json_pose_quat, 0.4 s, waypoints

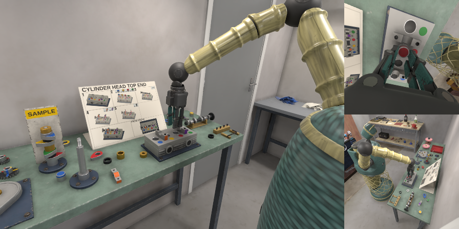R 679 -98 121, 0 1 -100, -100 3 0, 26. Base. Camera 90 432 456, 71 -61 -35, -64 -77 5
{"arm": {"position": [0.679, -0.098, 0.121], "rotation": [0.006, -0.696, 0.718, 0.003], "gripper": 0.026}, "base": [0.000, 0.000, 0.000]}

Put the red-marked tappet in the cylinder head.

{"arm": {"position": [0.679, -0.096, 0.118], "gripper": 0.001}}
